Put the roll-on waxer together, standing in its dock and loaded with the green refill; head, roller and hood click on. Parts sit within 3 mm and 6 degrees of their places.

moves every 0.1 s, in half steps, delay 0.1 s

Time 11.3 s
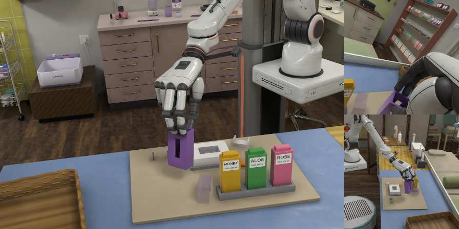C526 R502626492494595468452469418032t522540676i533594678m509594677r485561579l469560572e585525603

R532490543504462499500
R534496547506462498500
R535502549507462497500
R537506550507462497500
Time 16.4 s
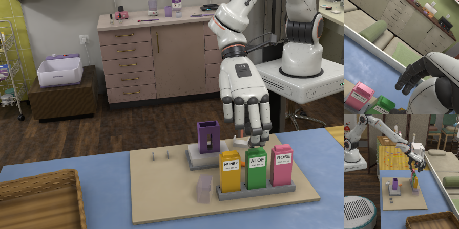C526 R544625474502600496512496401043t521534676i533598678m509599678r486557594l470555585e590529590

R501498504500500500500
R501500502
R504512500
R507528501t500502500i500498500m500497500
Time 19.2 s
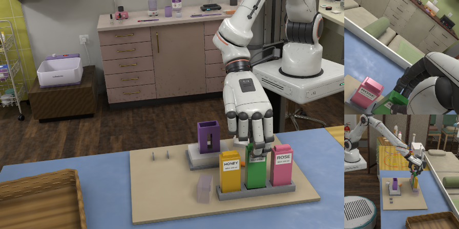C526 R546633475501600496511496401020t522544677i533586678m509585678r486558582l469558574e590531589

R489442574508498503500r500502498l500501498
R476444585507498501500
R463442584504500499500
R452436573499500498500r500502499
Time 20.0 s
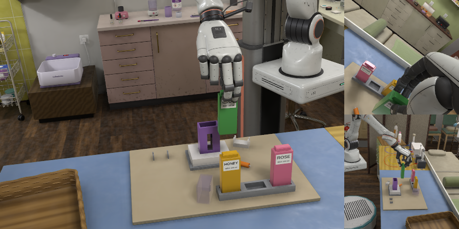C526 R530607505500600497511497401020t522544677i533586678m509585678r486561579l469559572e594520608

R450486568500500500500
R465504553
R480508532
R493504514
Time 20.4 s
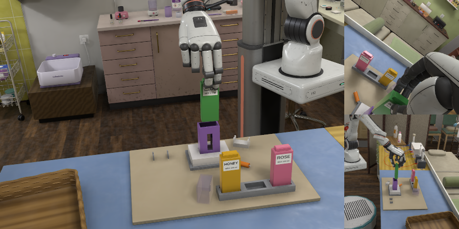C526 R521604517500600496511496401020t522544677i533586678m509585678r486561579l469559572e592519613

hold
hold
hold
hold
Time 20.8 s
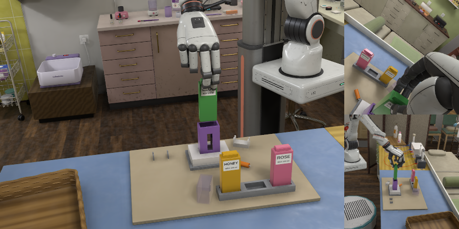C526 R520605518500600497511497401020t522544677i533586678m509585678r486561579l469559572e592519613

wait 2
R501512497501498497500
R500526496502494495500
R499532498
R500532500
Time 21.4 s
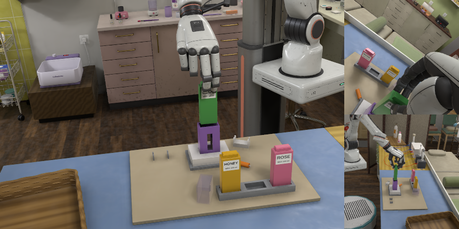C526 R520608518502600498513498401020t522544677i533586678m509585678r486561579l469559572e590520611

R503548501
R503566501
R503576501
R503576501
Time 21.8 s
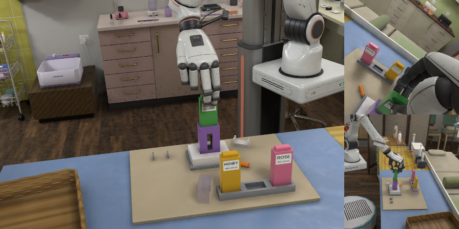C526 R519619518503600498514498401020t522544677i533586678m509585678r486561579l469559572e587522609

R503564501
R503546501
R503524501
hold
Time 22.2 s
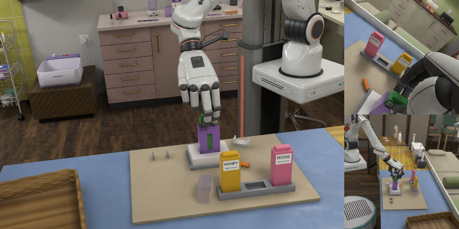C526 R519633518503600498514498401020t522544677i533586678m509585678r486561579l469559572e583525606

Rm500490496
hold
R501502502t501517495i499492497m499493497
R501504504t500506498i500497499m499497499
R502504506t500499500i500501500m499500500
Rt500499500i500502500m500501500
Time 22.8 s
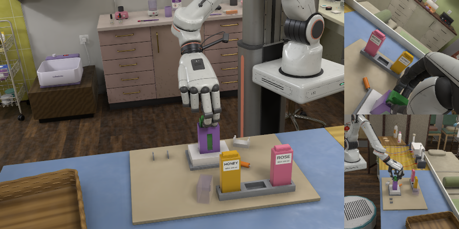C526 R519634518502600498514497401020t521544677i533586678m509585677r486561579l469559572e583525606

Rt500499500i500502500m500502500
Rt500498500i500502500m500503500
R503500501t500497500i500503500m500504501
R503480501t500493500i500509500m500512502r500498505l501498505
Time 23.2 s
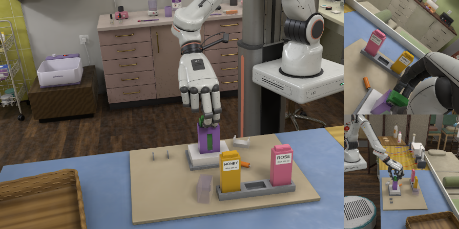C526 R519634518502600498514497401025t521541677i534589678m509587676r486561579l469559572e583525607

R505456502500502500500t500499500i500504500m501509502r500498506
R523434508496506500500t500495500i500507500m500509501r500495506l500499504
R545434516493510499500i500504500m500503500r500496505l501498506
R570460524488516498500r500497505l501499506
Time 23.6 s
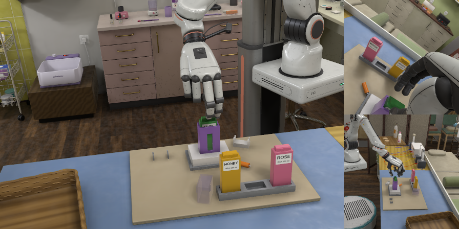C526 R522624519502600495511495401040t521536677i534596678m509598678r486557586l469557577e587522610

R585496530488522496500r500500503l501499506
R579536542490528497500r500500503
R562562546493530499500r500500502
R546578550499530498500r500501502l500500501
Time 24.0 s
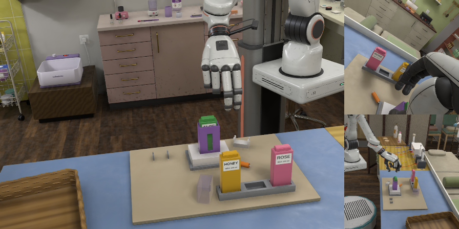C526 R539626526502599487492487401044t521534677i534599678m509599678r486556591l470556584e603514621

R530584548504530500500r500501502
R520588539509528501500
R511584528512526502500r500501502
R505568513513520501500
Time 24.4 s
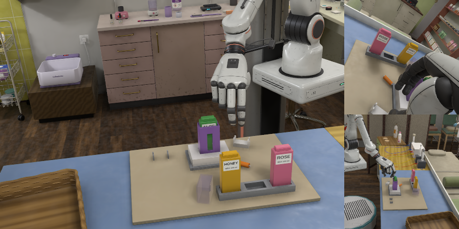C526 R544645536499599490471490405044t521534677i534599678m509599678r486557593l470556584e608513624

R503548503511512500500
R501524497506506500500
hold
hold
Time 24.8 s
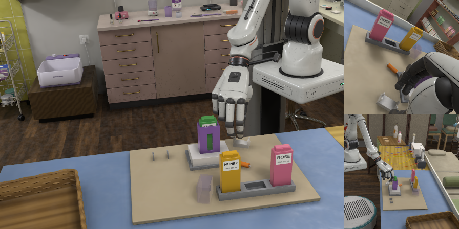C526 R545654537499600496463496407044t521534677i534599678m509599678r486557594l470556584e604515619

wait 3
R500500500
hold
hold
R500498500
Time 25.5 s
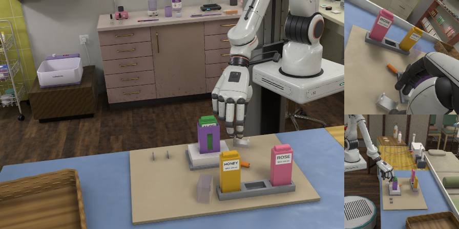C526 R544653537499600496463496407044t521534677i534599678m509599678r486557594l470556584e604515619

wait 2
R507520497498500501500
R510540494t500503500i500497500m500497500
R511548496t500505500i500495500m500495500
R509538496t500505500i500495500m500495500
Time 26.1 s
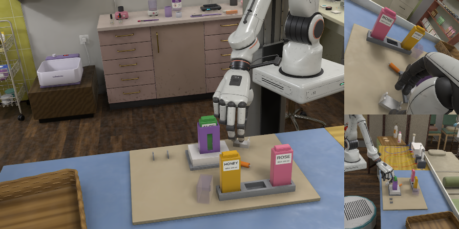C526 R546658536499600496463495407043t521534677i534598678m509598678r486557594l470556584e602516616

R507526497t500505500i500495500m500494500
R504512499t500504500i500495500m500494500
Rt500505500i500495500m500494500
R502504499498500501500t500505500i500495500m500494500
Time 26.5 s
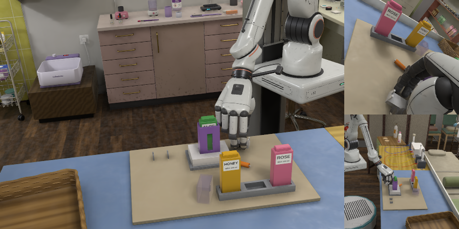C526 R547663535499600496463496407031t521539677i534591678m509591678r486557594l470556584e598517613

Rt500506500i500495500m500494500
Rt501507500i500495500m500494500
R500504500t501508500i500495500m500494500
Rt501506499i500499500m500498499
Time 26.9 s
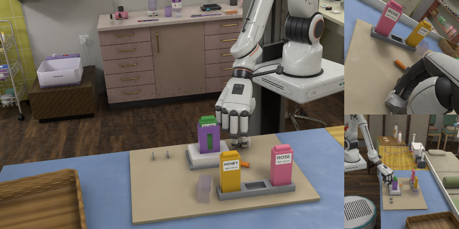C526 R547663535499600496463496407023t520540678i534585678m509584679r486557594l470556584e599517613

Rt502518495i499494498m500494496r500500497l500500498
Rt503531489i498488495m499488493r500500496l501500496
R500500500t504540485i497484493m499484492r500500496
R499480498496498501500i497485494r499500496l501501496
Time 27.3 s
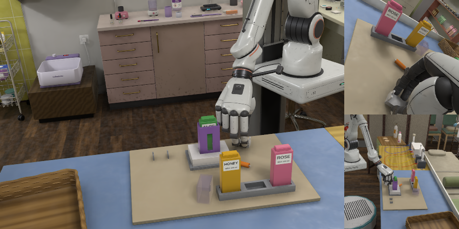C526 R547663536499600496463496407019t521542677i534584678m509583678r486557591l470556582e599517613

R498452501494494502500i497484494m499483492r499500496l501501496
R496424506490486502500t504535487i497483494r500500496
R490410508486478502500t504534488m498481491r500501496l500501497
R481404501490474502500r500501496l500501497
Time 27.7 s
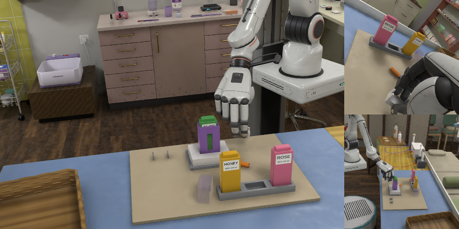C526 R546652536498599490470489405017t521545676i534584678m509584678r486557586l470557577e604515619

R471406492494472502500
R465410482500472500500i497482493r500501496l500501497
R457412474503474501500
R447428465507474501500
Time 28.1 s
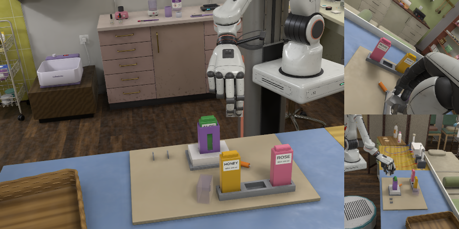C526 R540632533498599485490485402017t521546676i533584678m508584678r486558582l469558574e607513624

R436444454509474501500r499502499l500501499
R432472448511476500500
R435494446511478500500
R450508455506484500500r500502499
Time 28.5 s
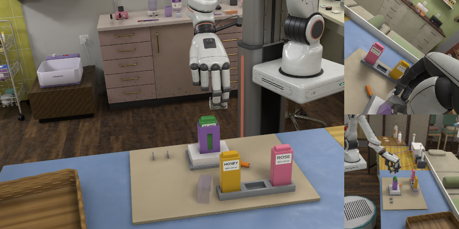C526 R527622524500600492507492401017t521546676i533584678m508584678r486560580l469560572e596517617

R465510467504490500500
R485506484501496502500
R499500496499498503500
hold
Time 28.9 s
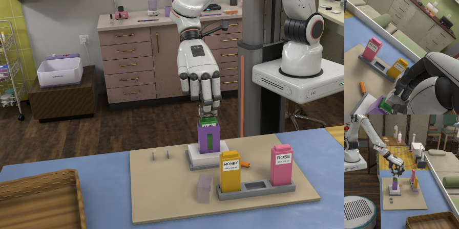C526 R519624517501600497516496401017t521546676i533584678m508584678r486561579l469560572e586523608

hold
R501498504492502501500
R500498506485502500500
R501496508482500499500
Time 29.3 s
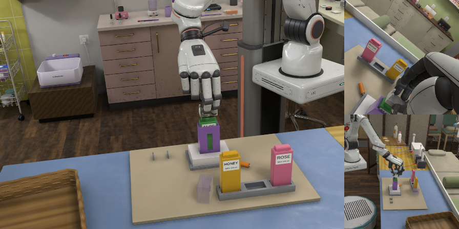C526 R519624517500600492516493402017t521546676i533584678m508584678r486561579l469560572e586522609

R501498508482500499500
R500498506485502500500
R500500506487502499500
R501498504491500499500
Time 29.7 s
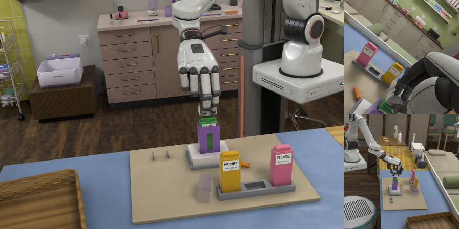C526 R519623518500598480515480403017t521546676i533584678m508584678r486561579l469560572e587521612

hold
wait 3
Rt503533488m499480490
R503500503
hold
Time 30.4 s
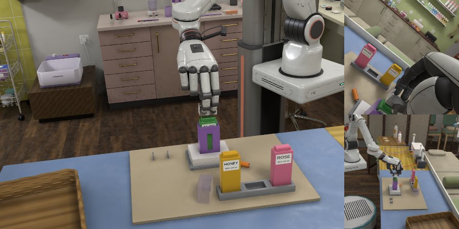C526 R519623518501597478515478404017t520545676i533584678m508584678r486561579l469560572e586521613

R503498501
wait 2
R503508501t504534488i497481493
R503518501t504535487i497480492m500479489
R503522501t504536487
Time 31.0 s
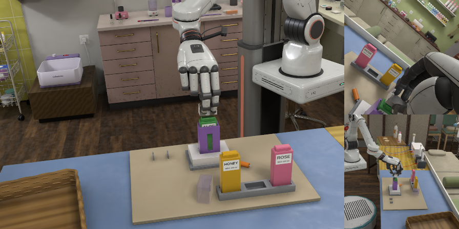C526 R519624518501597478515478404017t520545676i533584678m508584678r486561579l469560572e586521613

R503518501497500499500
R503516501
R503518501
R504524499
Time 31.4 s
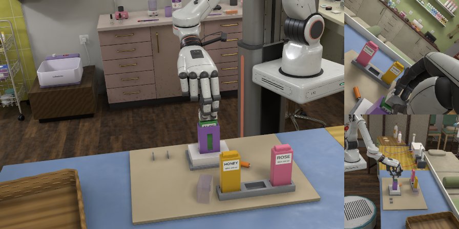C526 R519628518501597477515477404017t520545676i534584678m509584678r486561579l469560572e585522612

R504528499
R504530499
R504536499t505538485i497482493m498481491
hold
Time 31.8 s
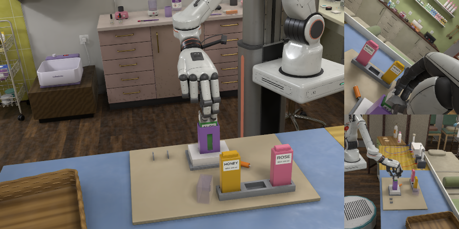C526 R519629518501597476515476404017t520545676i534584678m509583678r486561579l469560572e584523611

R504536500
hold
hold
R504526499
R504516500
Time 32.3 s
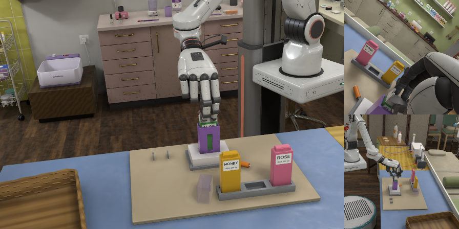C526 R519629518501597475515475404017t520546676i534585678m508584678r486561579l469560572e584523611

R504508500
R504498500
R503490501
R503482501
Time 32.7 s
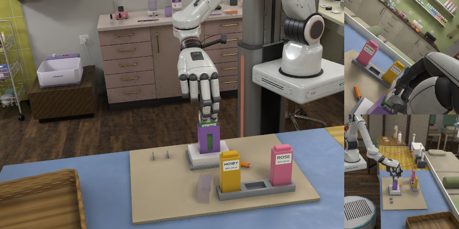C526 R519629518501597476515476404016t520546676i534584678m508584678r486561579l469560572e584523612

Rt505534487
Rt505533487m500480490
R503498501503500501500t505534486
hold
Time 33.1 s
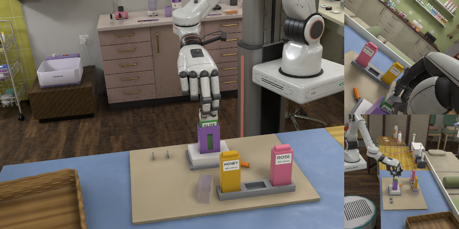C526 R519627518501597476515476404011t520549675i534581677m508583678r486561579l469560572e585522612

hold
R503500503
R503504501t503526491i497488496m499485493
R503506501t501509498i499496499m500495498
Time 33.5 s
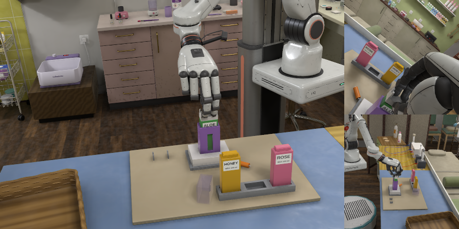C526 R519627518501597477515477404011t520550675i534581677m509583678r486561579l469560572e585522612

R503506503t500499500i500501500m500501500
R501502504t500499500i501502500
R501500502t500499500i500503500m500502500
Rt500498500i500503500m500503500
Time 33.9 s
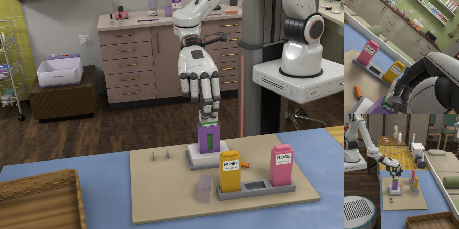C526 R519628519501597477515477404014t520547676i534582677m509584678r486561579l469560572e585522612

R502494499i500503500
R502474499t501492500i501510500m500511499r500499502l500499502
R504452499498498501500t501497500i500507500m500507499r500500505
R511440496500488504500t501495501i500510501m499509500r500497508l501497507
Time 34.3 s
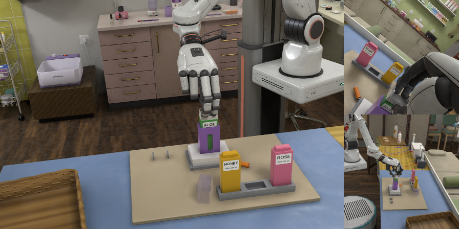C526 R519625519501597477515477404026t520542676i534589677m509591678r486561581l468559573e586522612

R517444489501478508500i500507501m499506500r500499504l501498504
R521462483502470510500i500506501r500496506l501498507
R525480481500466511500i500504501m500501500r500498507l501499506
R529490482501464513500i500498500m500497500
